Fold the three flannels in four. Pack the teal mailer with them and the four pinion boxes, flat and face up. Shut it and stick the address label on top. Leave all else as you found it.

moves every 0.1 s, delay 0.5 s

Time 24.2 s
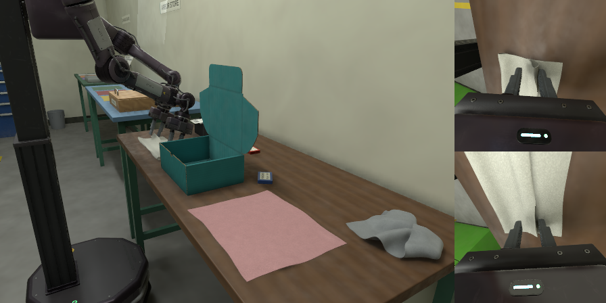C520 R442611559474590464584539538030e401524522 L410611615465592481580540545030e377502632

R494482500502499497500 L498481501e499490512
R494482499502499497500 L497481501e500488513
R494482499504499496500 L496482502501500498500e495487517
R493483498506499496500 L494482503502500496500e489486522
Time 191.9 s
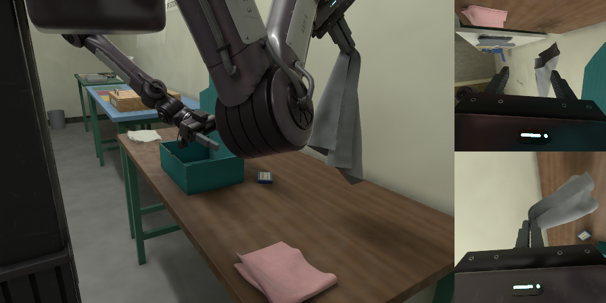C520 R568507422562570535433571477003e512523334 L502568450579528445559490580075e392492491

R504500498507507504500 L504499494499497500500
R503499498507507504500 L504499494500497500500
R503499498508508504500 L504500493500497500500
R503499497509509505500 L505499493499497500500
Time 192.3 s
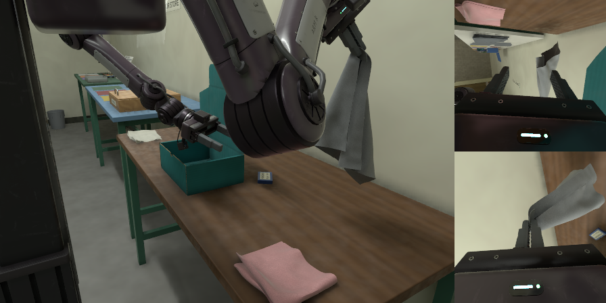C520 R573508423564567536432572488003e514522332 L504568448581529449555491583075e391494489

R503499497509510506500 L505499493499497500497
R503499498509510505500 L505499493500497500500
R503500498509510505500 L504500493500496500500
R502500497510510506500 L505500493499496501496
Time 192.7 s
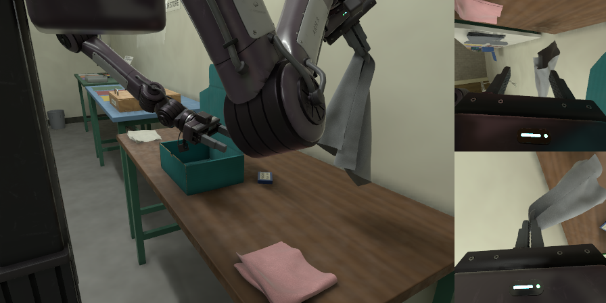C520 R575508423565567536427569503003e514522332 L506568446583528452551492585070e391496487

R502499497511511506500 L505499493499497501500
R502499498511511506500 L505499493500497500500
R502499498510511506500 L505499492500496500497
R502500498510512507500 L504499492499496500500
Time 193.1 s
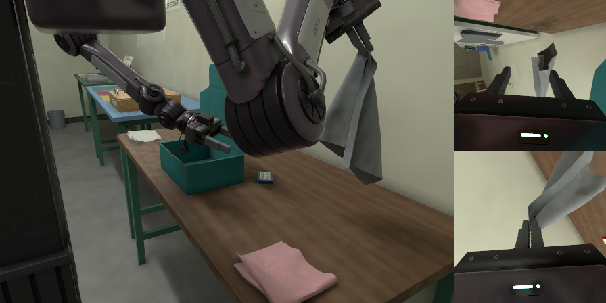C520 R577508423565567536424561523003e515522333 L508568443586527456547493588070e391498485

R502500497511512506500 L504499493499497500500
R501499498511511506500 L505500493500497500500
R500499498511511506500 L505499493500496500500
R500499498511511506500 L505499493499496500500
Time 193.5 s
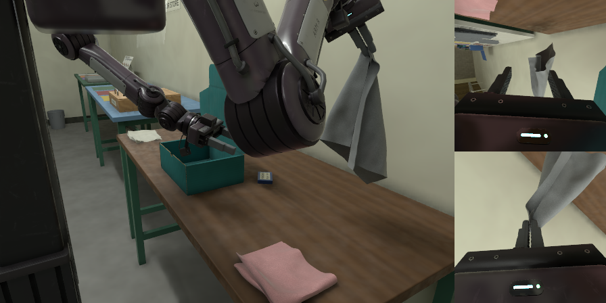C520 R578508422564567536425549544003e514522333 L510568441588528460543494590066e390501482

R500499498510511506500 L504500493499497500497
R500499498510511506500 L504500493499497500500
R501499499510511506500 L505500494500496501496
R500499499510510506500 L505499494500496501500
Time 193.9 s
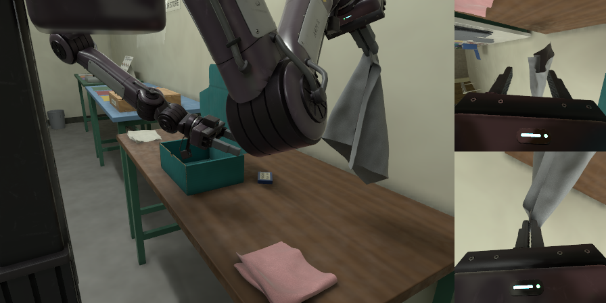C520 R579508422564568536430532564003e515522333 L513568438590527465538495592063e390504479

R499499499510510506500 L504499494499497500500
R499499498509510506500 L504499494499497500500
R499499498508511506500 L503500494500497500500
R498500499509511506500 L503500493500497500500
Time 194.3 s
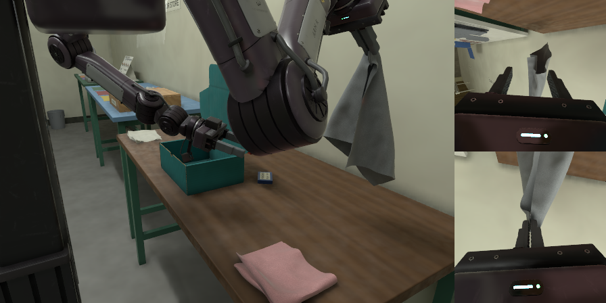C520 R580508421564568536441515579003e515522334 L515568435591527469533496594063e390507476

R499500498509511506500 L504500494499497500496
R498499498509512507500 L504499494499497500500
R498499498509512507500 L503499494500497500495
R498499498509511507500 L503499495500498500500
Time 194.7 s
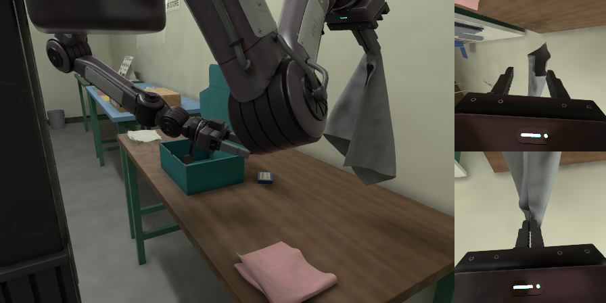C520 R580508421563569536453497588003e516521335 L517568433593528474528497596059e391510472

R497499499509511507500 L503499496499498500500
R497499499510512507500 L503500496499497500500
R498499498509512507500 L502500495
R498499498508511506500 L502499496500498500500
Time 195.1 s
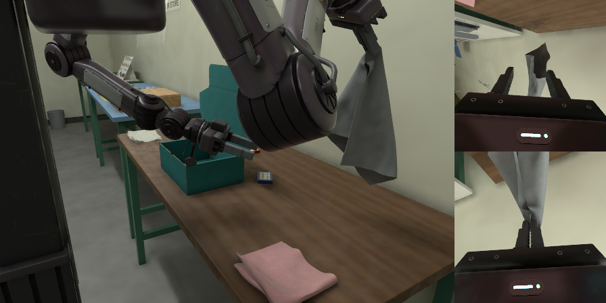C520 R579508421563570534471480594003e518520334 L519568430594527478523498597059e391512468

R498499498508510506500 L503499497500498500497
R497499498508509506500 L502499496500498500500
R497499499507509505500 L501499496
R497499499506508504500 L501499497500499500500
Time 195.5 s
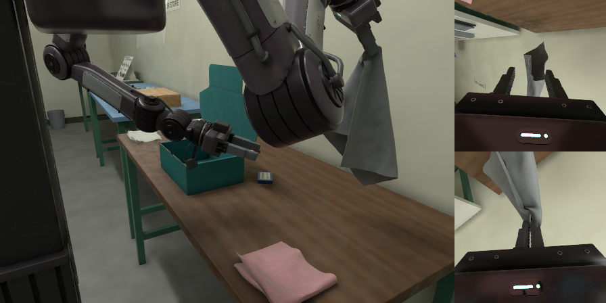C520 R579508421561572533491465593003e520519335 L521568429594527482519499598054e392514465

R498499498506507504500 L501500498
R499499499505506504500 L500500498500499500500
R499500499504505503500
hold
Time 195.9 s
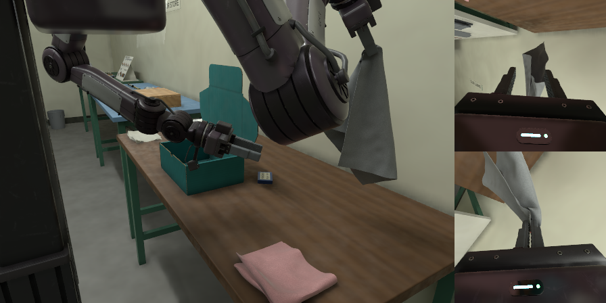C520 R578508420559573533509453588003e521518336 L522568427595527484516500599051e392516463

R498499499
hold
R499499499
hold
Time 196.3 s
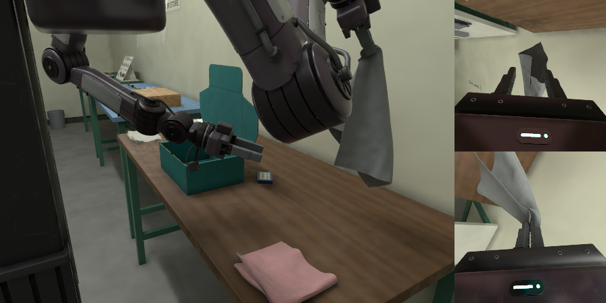C520 R578508420558574533522446581003e522518336 L523568426595527486515500599051e393516461

hold
hold
hold
hold
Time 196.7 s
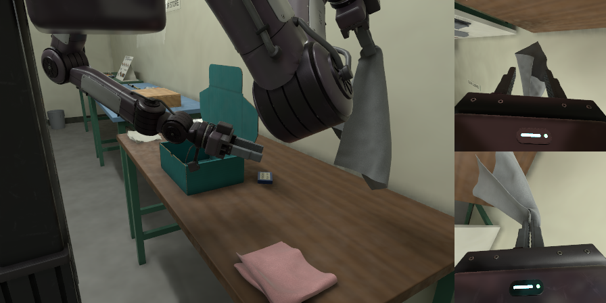C520 R578508420558574533525445580003e522518336 L523568426595527486515500599051e393516461

hold
hold
hold
hold
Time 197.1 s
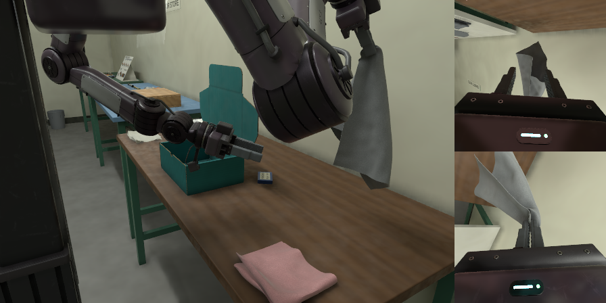C520 R578508420558574533525445580003e522518336 L523568426595528486515500599051e393516461

hold
hold
hold
hold
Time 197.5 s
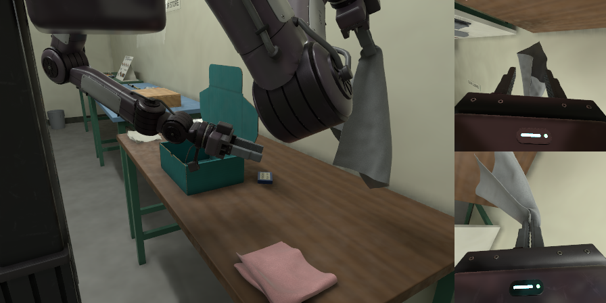C520 R578508420558574533525445580003e522518336 L523568426595528486515500599051e393516461

hold
hold
hold
hold
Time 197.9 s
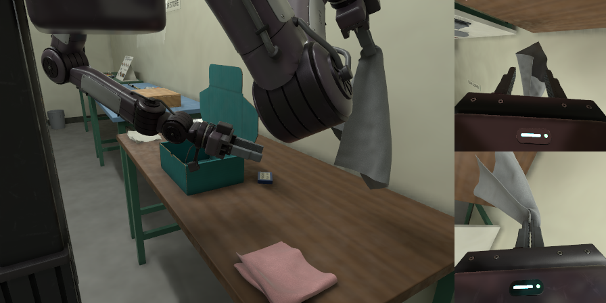C520 R578508420558574533525445580003e522518336 L523568426595528486515500599051e393516461

hold
hold
hold
hold
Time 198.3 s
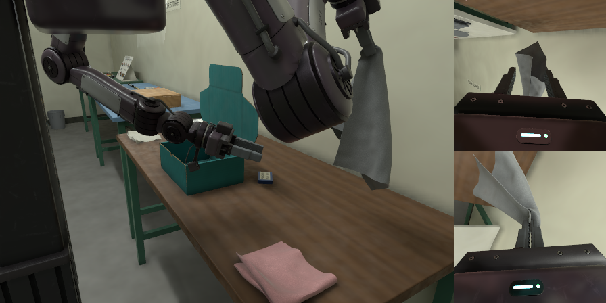C520 R578508420558574533525445580003e522518336 L523568426595528486515500599051e393516461

hold
hold
hold
L503499500500501500500
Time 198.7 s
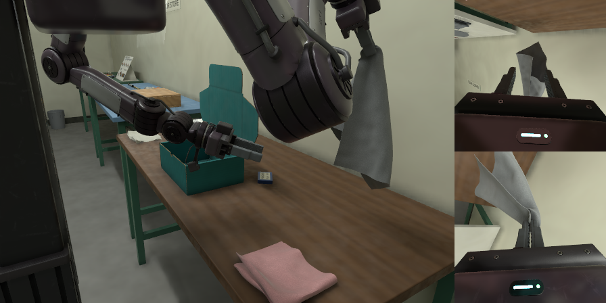C520 R578508420558574533525445580003e522518336 L523568426595528486515500599051e393516461

L507499500
L510499501499502499500
L511500500499503498500
L513499501500503498500
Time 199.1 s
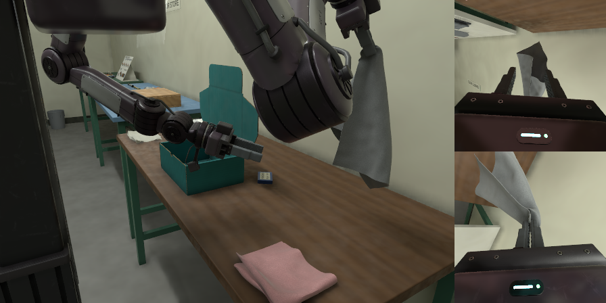C520 R578508420558574533525445580003e522518336 L523568426595528486515500599051e393516461

L515499501500503499500
L517499501500504498500
L517499501500504498500
L518499501499504498500
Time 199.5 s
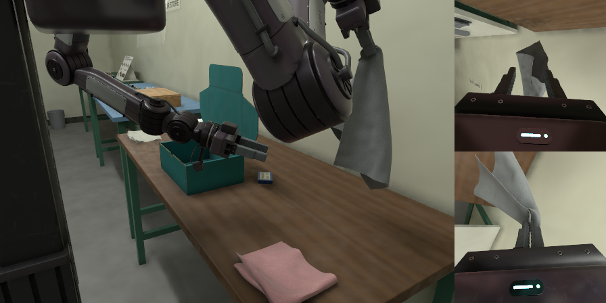C520 R578508420558574533525445580003e522518336 L526568427595526483517500598051e395517462

L518499501499504498500
L518499502500504498500
L517499502500504499500
L516498501500504499500
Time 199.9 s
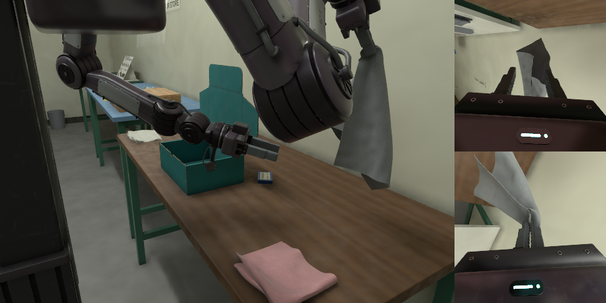C520 R578508420558574533525445580003e522518336 L534568427595524478523500597051e401520463

L515499501500503498500
L514500501499503498500
L512499500499503499500
L509499500500502499500
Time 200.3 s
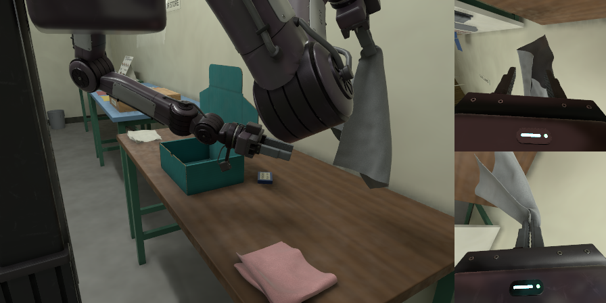C520 R578508420558574533525445580003e522518336 L542568428594521472528500596051e408522464

L507499500500502499500
hold
hold
hold
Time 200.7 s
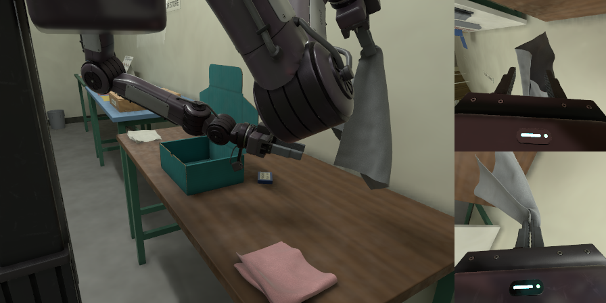C520 R578508420558574533525445580003e522518336 L549568429593518467533500594051e416523465

L499499500
hold
hold
hold
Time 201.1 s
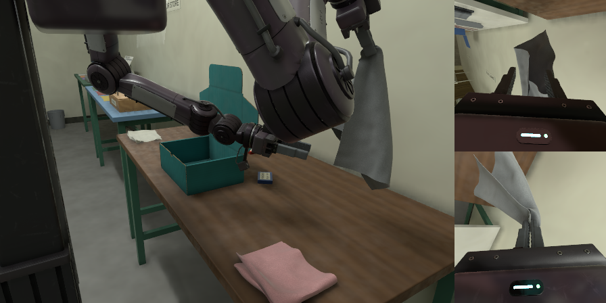C520 R578508420558574533525445580003e522518336 L552568429592517465535500594051e419523466

hold
L502500498500500500496
L507500496500500500494
L511501495
L513501494
L515501493500500500497
L516501492500500500495
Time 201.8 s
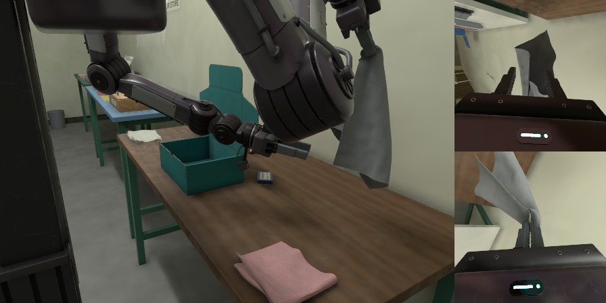C520 R578508420558574533525445580003e522518336 L552568429592517465535500594051e419523466

L516501492
L516502492501500500497
L515501493
L514501493
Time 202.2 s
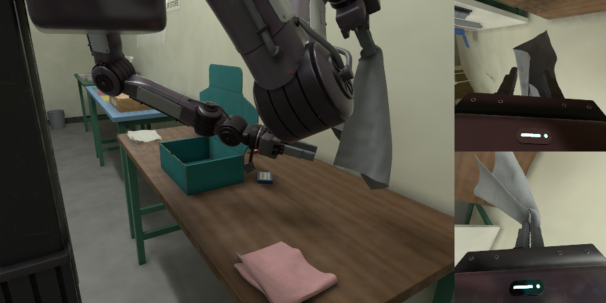C520 R578508420558574533525445580003e522518336 L557568427592517465535500594045e424524464

L511501494
L508500496
L504499498
L500499499500500500497
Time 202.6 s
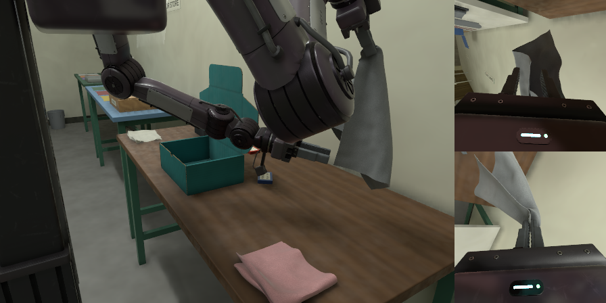C520 R578508420558574533525445580003e522518336 L564569424592517465535500594037e431525460

hold
L498499501500500500489
hold
L499500500
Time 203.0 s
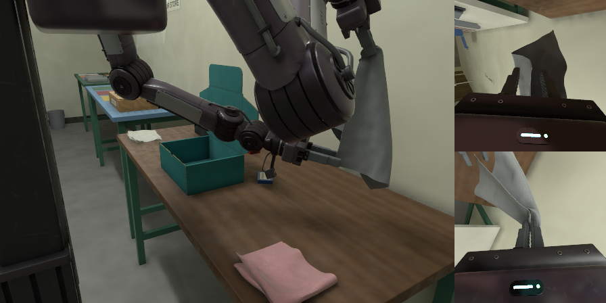C520 R578508420558574533525445580003e522518336 L570570421592517465535500594037e437526458

hold
hold
L499499500500500500491
hold
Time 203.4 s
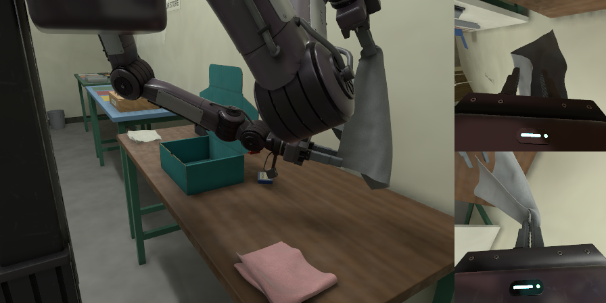C520 R578508420558574533525445580003e522518336 L570570421592518465535500594037e437526458

L498499500500500500492
hold
L499499499
L499499499500500500491
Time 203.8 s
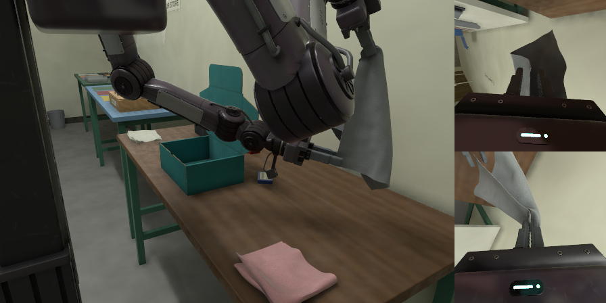C520 R578508420558574533525445580003e522518336 L570570421592518465535500594026e437526458

hold
L499499500
hold
hold
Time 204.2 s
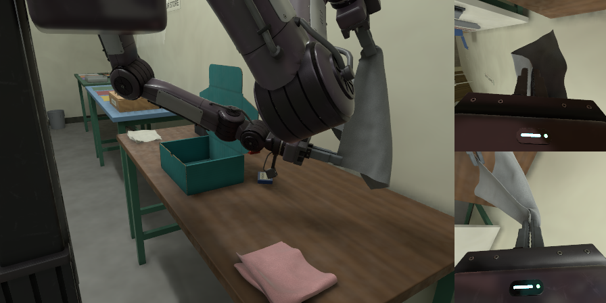C520 R578508420558574533525445580003e522518336 L570570421592518465535500593009e437526458

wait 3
Le500503492
Le498506482
Le498506477
Le499505476
L499500500e501504476
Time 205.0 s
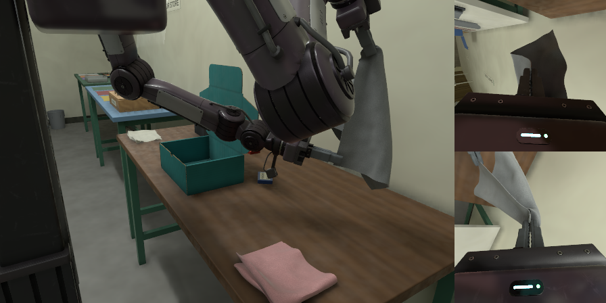C520 R578508420558574533525445580003e522518336 L570570421592518465535500593002e437526458

Le503503476
Le504502476
R499499500501501500500 Le505501477
R498499498502502501500 L497498501501500501500
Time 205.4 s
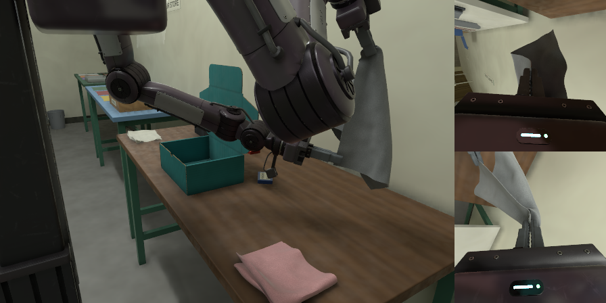C520 R578508420558574533525445580003e522518336 L570570421592518465535500593002e436528451

R498499497503504501500 L495497502503500501500
R498500496504506502500 L495496504504500502500
R499500495505507502500 L494496504505500502500
R499501494505508503500 L494495505506500503500
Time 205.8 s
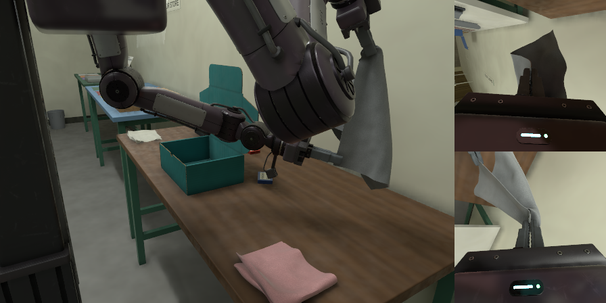C520 R578508420558574533525445580003e522518336 L570570421592518465535500593002e436529440

R498501493506509503500 L493494506506501503500
R498500493507510503500 L493494506507501503500
R499500492508510504500 L492494506507500504500
R499500492508511504500 L491493507507500504500
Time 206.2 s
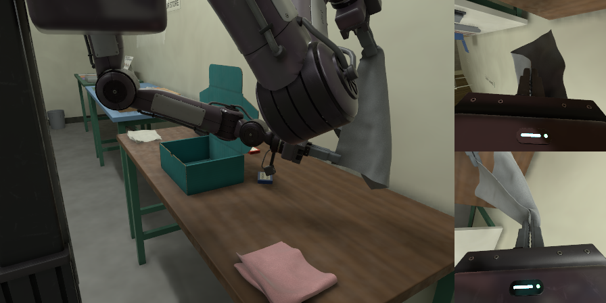C520 R578508419559574533530442576003e523517335 L569569422592521466536497593002e434530437

R498501491508512504500 L491492507508501504500
R499501491508512504500 L491492507509501504500
R499502491508512504500 L491492507509501504500e495499503
R498501491509512505500 L491492508509501505500
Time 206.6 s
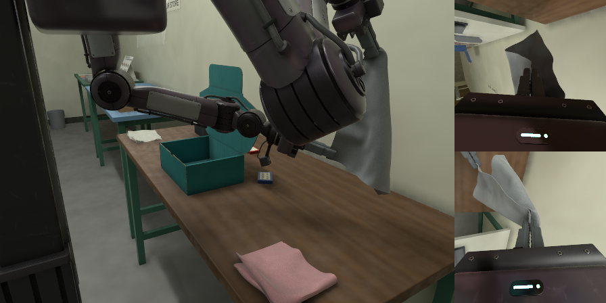C520 R578509416560574532543437565003e524517331 L567567425590528467537490592002e430530439

R498501490509512505500 L491491508509500505500
R499501490509512504500e505496494 L491492507509500504500
R499501491509513504500e506495493 L491491506509501504500
R498501491508513504500 L491491506509501505500
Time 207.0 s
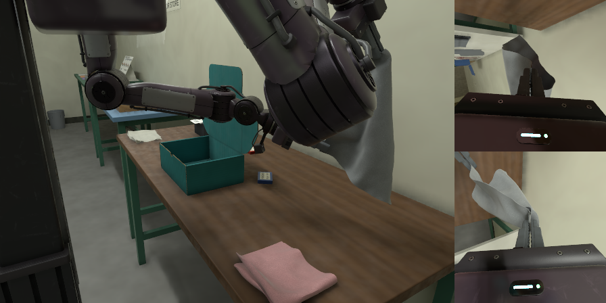C520 R578510412561573531557433548003e525516328 L563564428588538471538481590002e426530441

R498501491508512504500 L492490506509501505500
R498501491508511504500 L493490505508501504500
R498502491508511504500 L493490504508500504500
R498502491508511504500 L493490503508501504500
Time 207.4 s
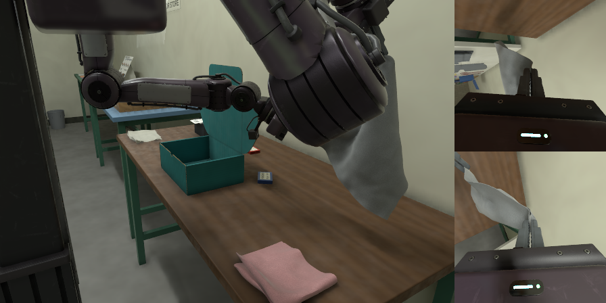C520 R578511408561573530569432526003e526514324 L559561431585548476541471587002e423529443

R498502491508511503500 L493488503508501504500
R498502491508511503500 L493487504508501504500
R497502492509511503500e493504495 L493486503508501505500
R497502491509512503500e491504495 L493485502508502505500
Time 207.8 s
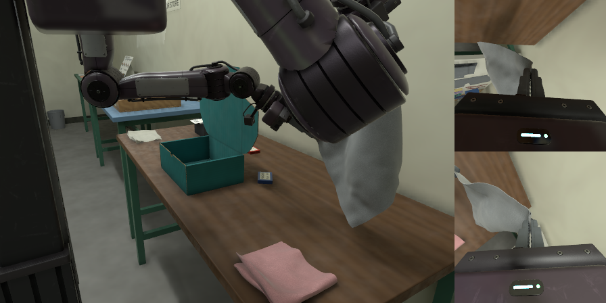C520 R578511404562574528576435504003e527512320 L556557434581556482544463582002e422529446

R497503490509513504500e492503494 L493483502508502505500
R498503490509513504500e492504494 L493482503508501506500
R498503490510512503500e493503495 L493482502509501506500
R497503490510512503500e496500494 L493482502509501505500
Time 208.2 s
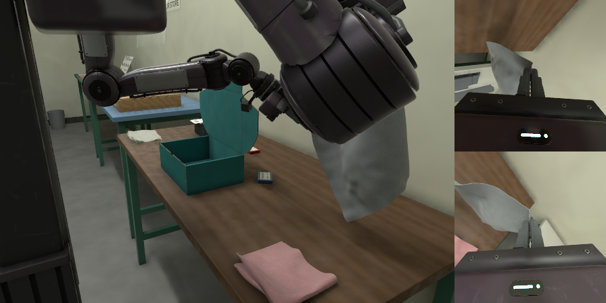C520 R577513400562574526578440483003e527511317 L554552436577563489548456576002e422529449

R497503491509512503500e495501494 L493482502508501505500
R497504491508512503500e492503494 L493481502508502505500
R497503491509512503500 L493481502508502505500
R496503491509511503500 L493482502508501505500
